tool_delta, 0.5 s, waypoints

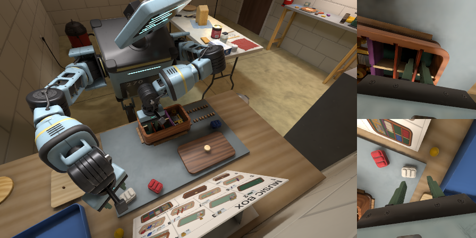R -184 562 149, -1 100 1, -50 1 -87, 54. L -101 622 472, 0 100 0, -90 0 -44, 17. Base. Camera 681, 3 76 65, 100 -3 0

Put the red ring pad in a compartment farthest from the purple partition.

R519471509 L501499466500500499537
